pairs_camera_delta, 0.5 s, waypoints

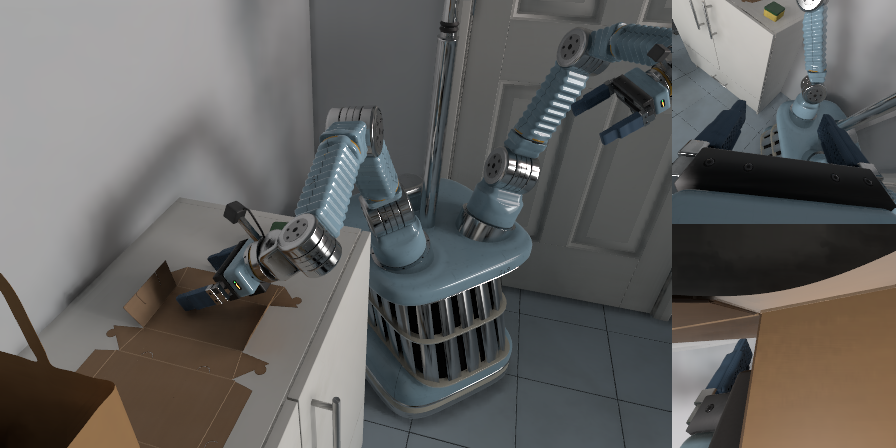R -220 94 861, -82 28 50, -29 55 -78, 93. L 499 -199 1013, -83 50 24, -19 -67 72, 94. Camera 593, -1 -81 -58

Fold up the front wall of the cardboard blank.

R: position x=+0 y=+8 z=+2 rotation rx=+0.6 ry=+0.7 rz=-1.1 grip=-3 | L: position x=+0 y=+0 z=+0 rotation rx=+0.0 ry=+0.0 rz=-0.1
